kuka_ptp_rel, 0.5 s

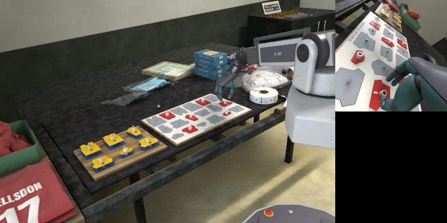R joints 50 74 91 38 -77 -102, 474 -343 50, 1 -2 -100, 74 67 -1, 34, tips 15 22 122, 24 71 123, 6 71 123, -9 31 77, -18 31 69. Torso joints 649. Base. Camera 84 985 662, 43 -79 -44, -89 -45 -8

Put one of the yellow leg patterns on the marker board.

PTP_REL {A1 -12.36, A2 0.83, A3 -42.1, A4 0.99, A5 5.71, A6 11.41}
GRIP(27.8)
SET_thumb({thumb_x 0.0, thumb_y 1.4, thumb_z 0.1})
SET_index({index_x 0.0, index_y -1.3, index_z 0.0})
SET_little({little_x -0.4, little_y 0.7, little_z 1.4})
